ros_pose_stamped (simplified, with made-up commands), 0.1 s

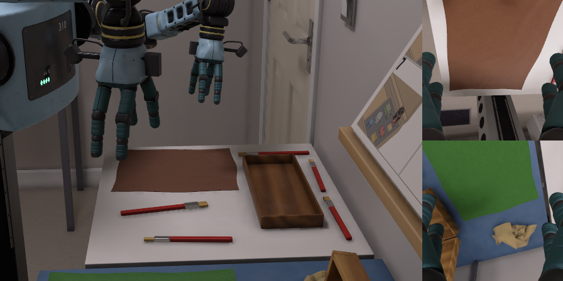R 414 -327 323, 0 0 -100, 0 100 0, 112, tips 19 -66 131, 19 66 131, -19 66 131, -19 -66 131. L 342 319 178, -7 -21 -98, 46 -88 15, 112, tips 19 66 131, 19 -66 131, -19 -66 131, -19 66 131. Base. Camera 778 -1172 678, -25 89 -37, 96 27 1
right_pose: {position: {x: 0.4143, y: -0.3268, z: 0.3231}, orientation: {x: 0.000, y: -1.000, z: 0.001, w: 0.001}}
right_gripper: {position: 0.1117}
right_thumb: {thumb_x: 0.0186, thumb_y: -0.0658, thumb_z: 0.1312}
right_index: {index_x: 0.0186, index_y: 0.0657, index_z: 0.1312}
right_middle: {middle_x: -0.0186, middle_y: 0.0657, middle_z: 0.1312}
right_ring: {ring_x: -0.0186, ring_y: -0.0657, ring_z: 0.1312}
left_pose: {position: {x: 0.3422, y: 0.3188, z: 0.1781}, orientation: {x: 0.967, y: 0.230, z: -0.058, w: 0.092}}
left_gripper: {position: 0.1117}
left_thumb: {thumb_x: 0.0186, thumb_y: 0.0661, thumb_z: 0.1311}
left_index: {index_x: 0.0186, index_y: -0.0661, index_z: 0.1310}
left_middle: {middle_x: -0.0186, middle_y: -0.0661, middle_z: 0.1310}
left_ring: {ring_x: -0.0186, ring_y: 0.0661, ring_z: 0.1310}
base: {forward: 0.0000, left: 0.0000, turn_left: 0.000}

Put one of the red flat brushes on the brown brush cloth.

right_pose: {position: {x: 0.4144, y: -0.3270, z: 0.3230}, orientation: {x: 0.000, y: -1.000, z: 0.000, w: 0.001}}
left_pose: {position: {x: 0.3533, y: 0.2384, z: 0.1489}, orientation: {x: 0.953, y: 0.269, z: -0.082, w: 0.110}}
base: {forward: -0.0001, left: -0.0001, turn_left: 0.000}
